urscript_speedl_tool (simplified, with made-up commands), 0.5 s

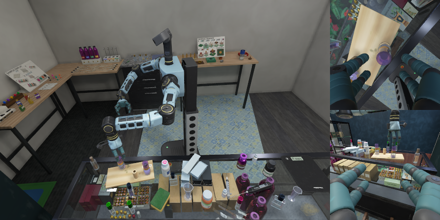R -386 743 1037, 27 10 -96, -96 -2 -27, 67, tips 19 -42 131, 19 41 131, -19 41 131, -19 -41 131. L -336 753 626, -3 100 -3, -54 1 84, 58, tips 19 37 131, 19 -37 131, -19 -37 131, -19 37 131. Base. Camera 1786, -5 59 81, 100 8 0

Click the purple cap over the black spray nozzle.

right: speedl(in_tool([0.000, -0.001, 0.000, 0.00, 0.00, 0.00]), a=5)
right: rq_move(104)
right: set_thumb([0.000, 0.000, 0.000])
right: set_index([0.000, 0.000, 0.000])
right: set_middle([0.000, 0.000, 0.000])
right: set_ring([0.000, 0.000, 0.000])
left: speedl(in_tool([-0.095, 0.026, -0.078, 0.09, 0.33, 0.00]), a=5)
left: rq_move(118)
left: set_thumb([0.000, 0.000, 0.000])
left: set_index([0.000, 0.000, 0.000])
left: set_middle([0.000, 0.000, 0.000])
left: set_ring([0.000, 0.000, 0.000])
set_base([0.000, 0.000, 0.000])
